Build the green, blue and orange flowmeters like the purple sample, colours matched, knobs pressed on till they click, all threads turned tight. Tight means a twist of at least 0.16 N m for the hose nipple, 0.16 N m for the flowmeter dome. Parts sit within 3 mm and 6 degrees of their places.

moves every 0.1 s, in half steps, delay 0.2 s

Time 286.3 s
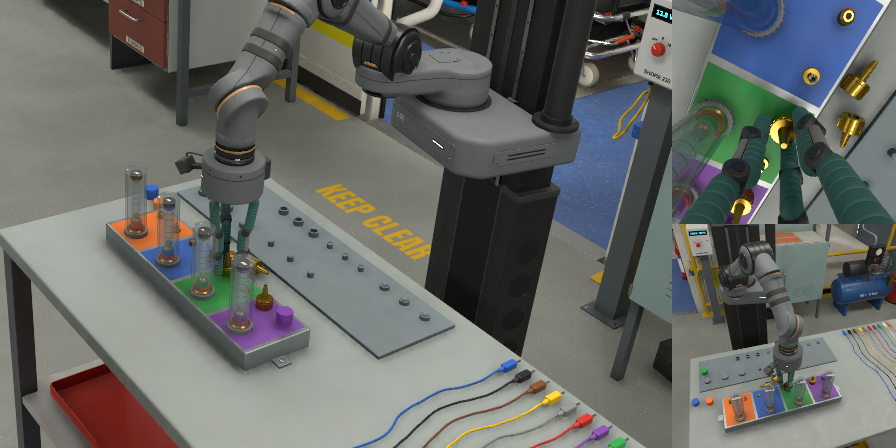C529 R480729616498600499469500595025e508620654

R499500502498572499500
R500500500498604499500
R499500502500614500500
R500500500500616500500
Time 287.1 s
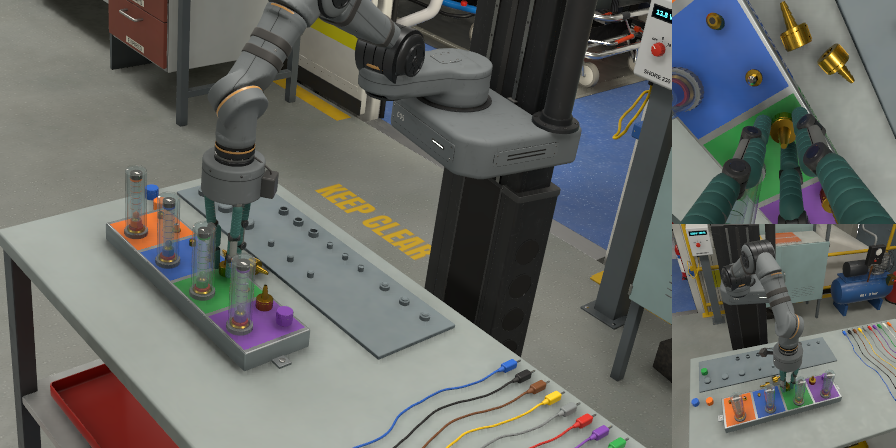C529 R480729616498600500580502560025e509619652

R500500500498616499500
R500500500497614501500
R500500500497614501500
R500500500496616500500
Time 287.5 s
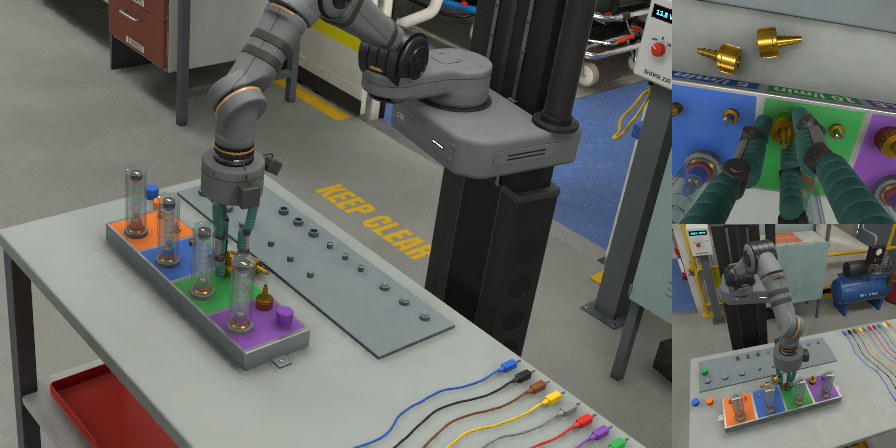C529 R480729616499600500597501477025e510618651

R500500500496614500500
R500500500497614501500
R500500500497614501500
R500500500497616501500
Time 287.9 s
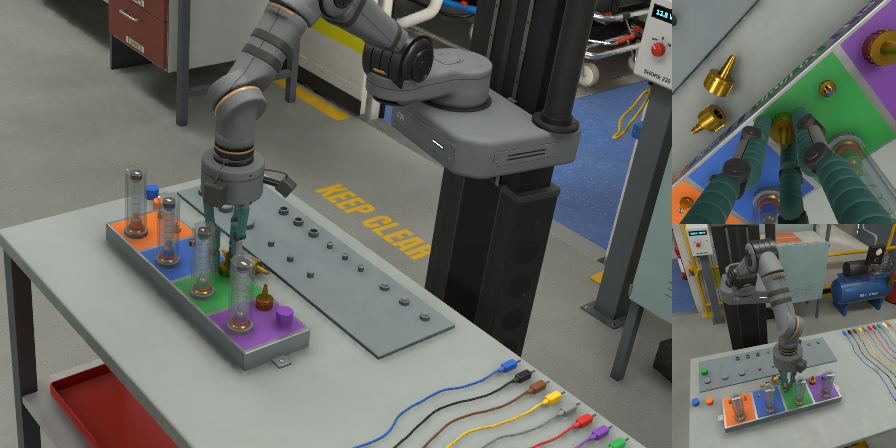C529 R480729616499600500544500410025e510618650

R500500500497616501500
R500500500497614501500
R500500500497614501500
R500500500500614500500
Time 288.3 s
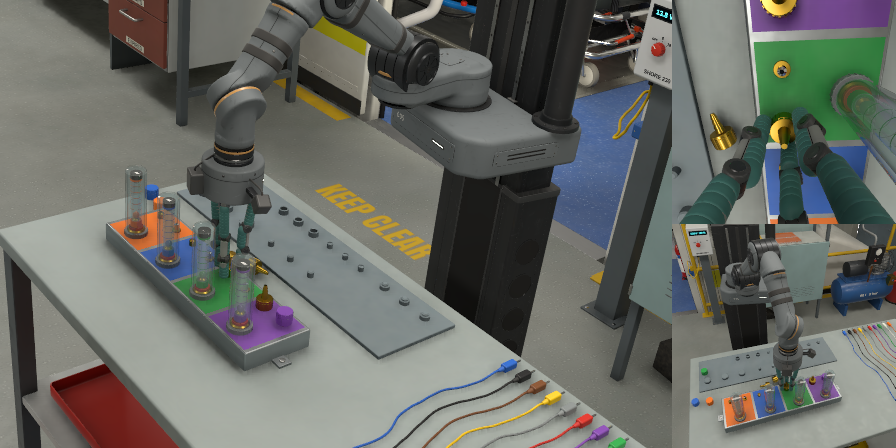C529 R480729616499600500459499409025e511617649

R500500500500616500500
R500500500499616502500
R500500500499614502500
R500500500497614501500
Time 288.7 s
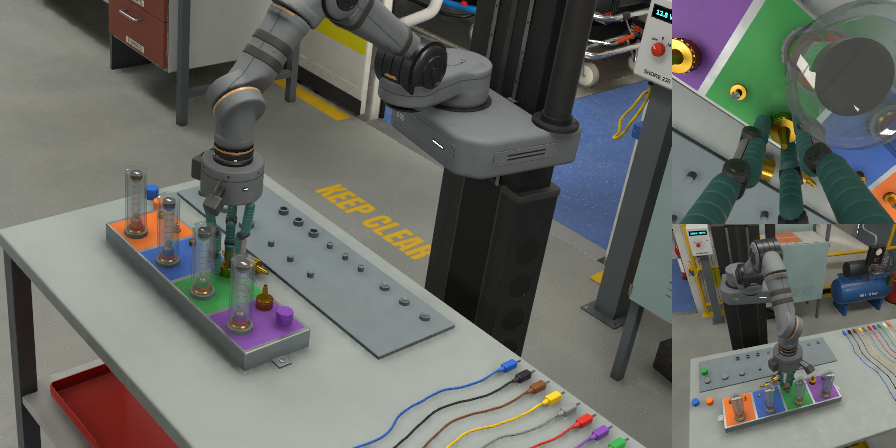C529 R480729616499600500404499473025e513618647

R500500500497614501500
R500498500500588500500
R500498500500542500500
hold
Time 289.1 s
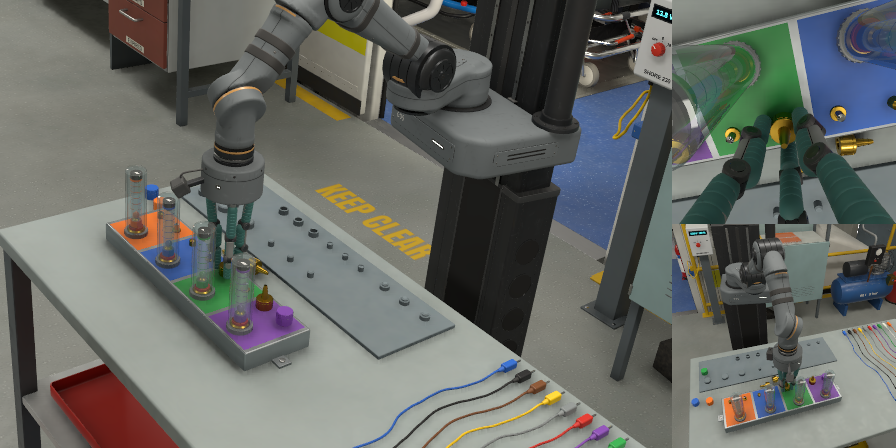C529 R480729616499600499416499555025e514618646

hold
R500498500500500500510
R500498500500500500508
hold
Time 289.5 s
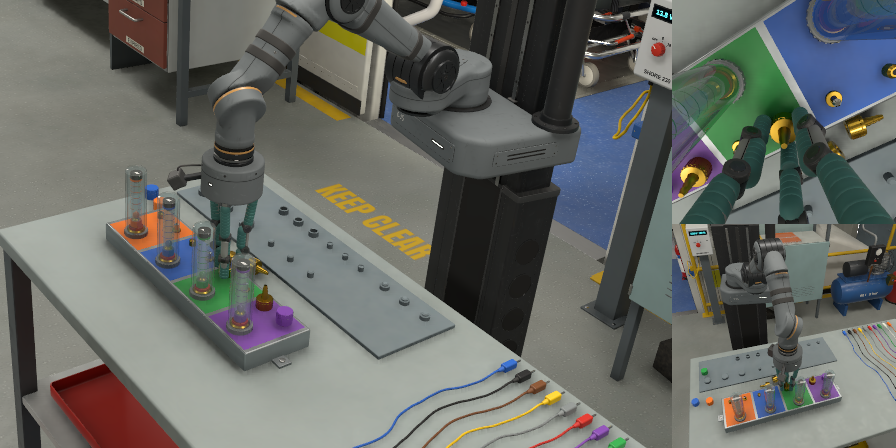C529 R480729616499600499422500563025e515618646

hold
R500502500500492500500
R500502500502452501500
R500500500502410501500
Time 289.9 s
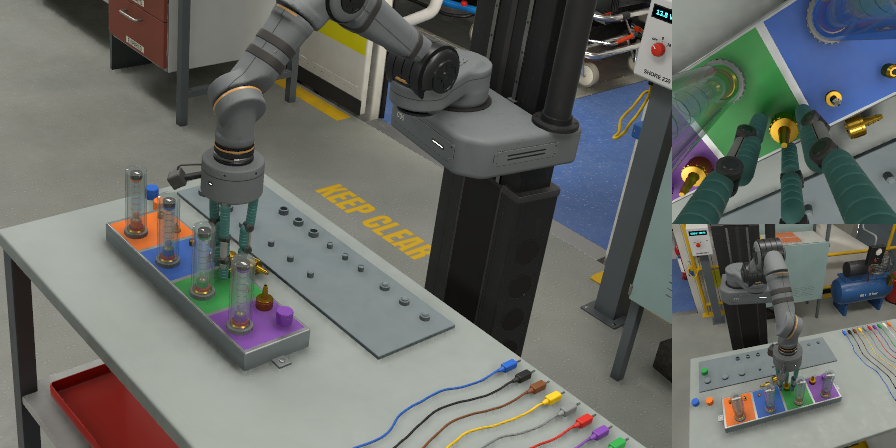C529 R479729616499600499422500563033e515618646

R500500500500392500500
R499500502500386500500
R499500502500386500500
R500500500500388500500
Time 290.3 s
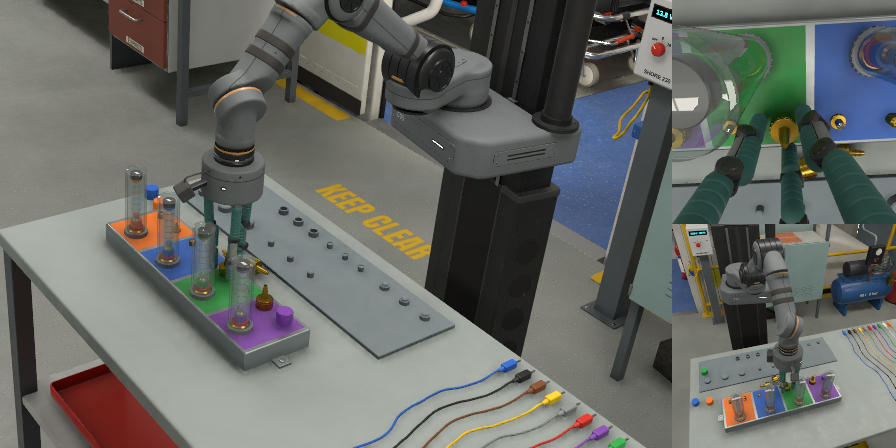C529 R479729616498600499400498500033e513617647

R500500500503388499500
R500500500503388499500
R500500500500388500500
R500500500500388500500
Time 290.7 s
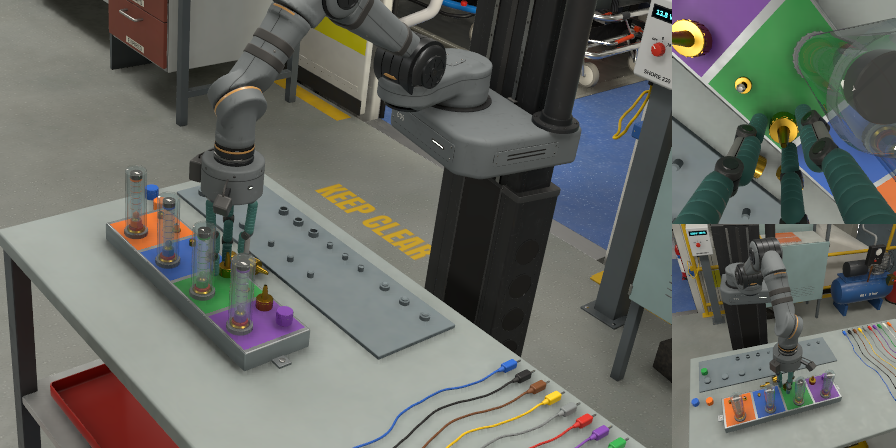C529 R480729616499600500435499424033e512618648

R500500500500388500500
R500500500501388498500
R500500500501388498500
R500500500500388500500
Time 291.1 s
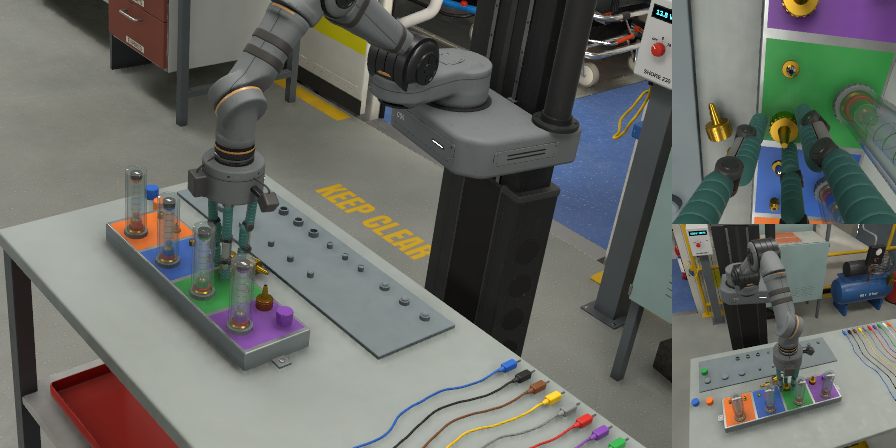C529 R480729616498600499516500401033e511618650

R500500500500386500500
R500500500500386500500
R498500499502388501500
R500500500502388501500
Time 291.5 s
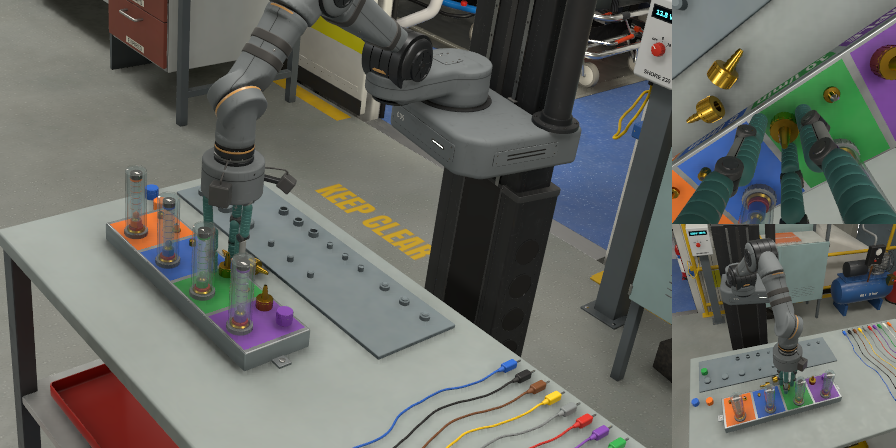C529 R480729616499600499585501448033e510618651

R500500500501388498500
R499500502501386498500
R499500502500388500500
R500500500502388501500
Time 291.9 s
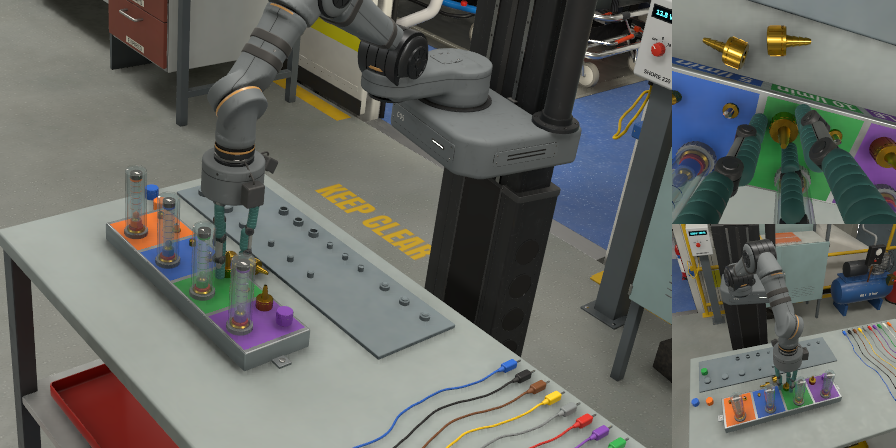C529 R479729616499600499595501531033e509619652

R501500498502386501500
R500500500500388500500
R500500500500386500500
R500500500500392500500
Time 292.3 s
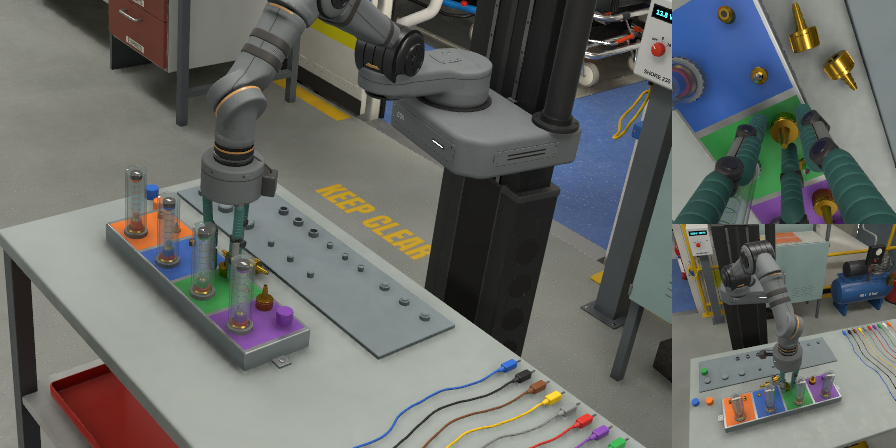C529 R480729616499600500539501592033e508619654

R500500500502426501500
R500500500502462501486
R501500498500484500500
hold
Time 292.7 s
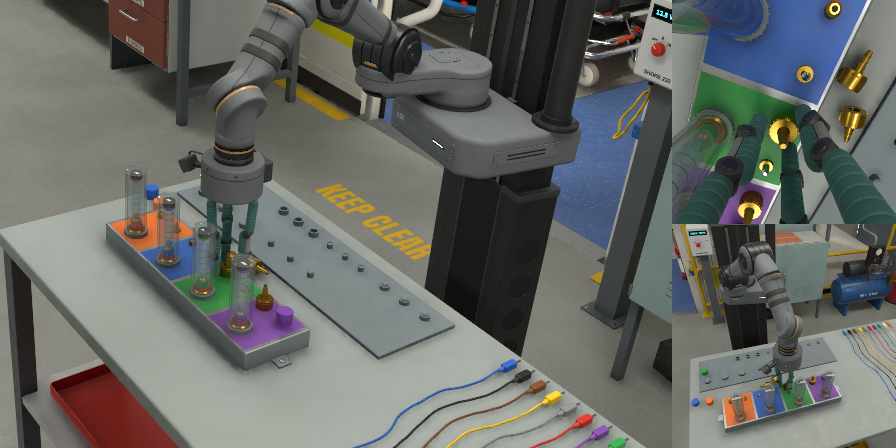C529 R479729616498600500474500596033e508620654

hold
hold
hold
hold
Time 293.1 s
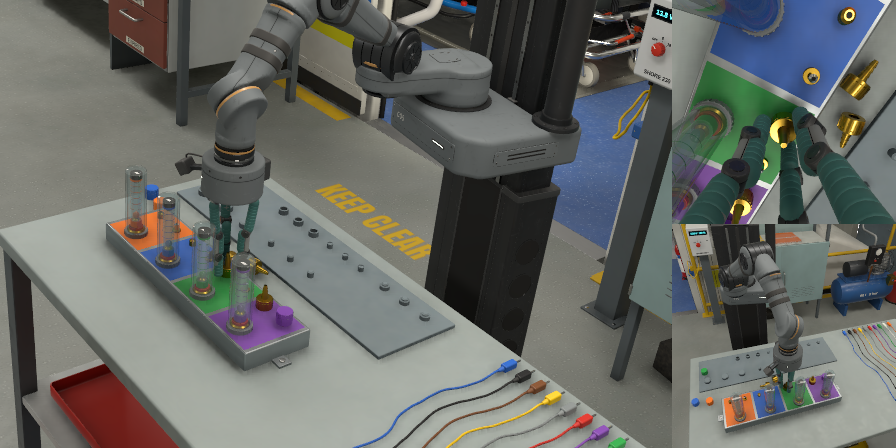C529 R480729616499600500469500595026e508620654

R497500501500500500490
R497500501500508500500
R497500501500550500500
R497500501500592500500
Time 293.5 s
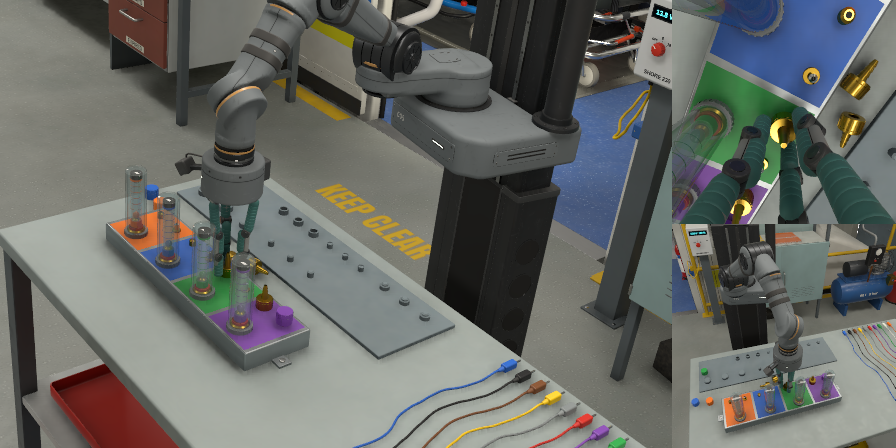C529 R480729616499600500470500595025e508620654

R497500501497612501500
R497500501497616501500
R497500501500614500500
R499500502500614500500
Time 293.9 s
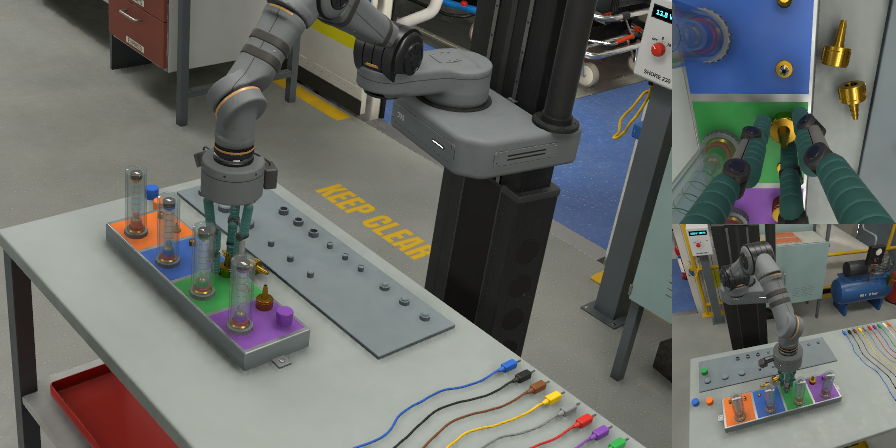C529 R480729616499600499538501593025e509619653

R499500502498614499500
R499500502498616499500
R499500502500616500500
R499500502500614500500
